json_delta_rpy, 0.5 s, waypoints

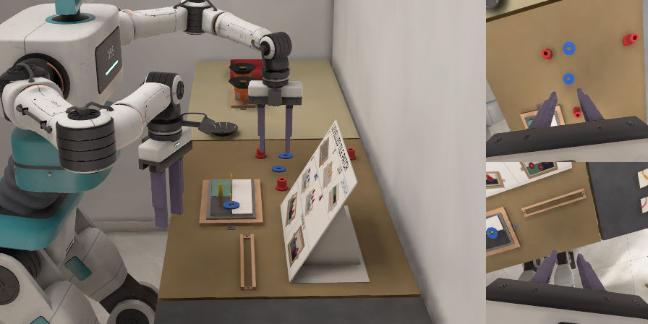R 295 -198 112, 0 0 -100, -33 -95 0, 51. L 477 272 73, 0 0 -100, 100 1 0, 51. Base. Camera 578 -1612 822, -9 92 -39, 100 9 -1

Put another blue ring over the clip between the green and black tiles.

{"right": {"position": {"x": 0.1, "y": -0.1, "z": -0.2}}, "left": {"position": {"x": 9.0, "y": 26.6, "z": -25.2}, "rotation": {"roll": 0.4, "pitch": -0.2, "yaw": -0.5}}, "base": {"forward": -0.2, "left": 0.0, "turn_left": 0.0}}
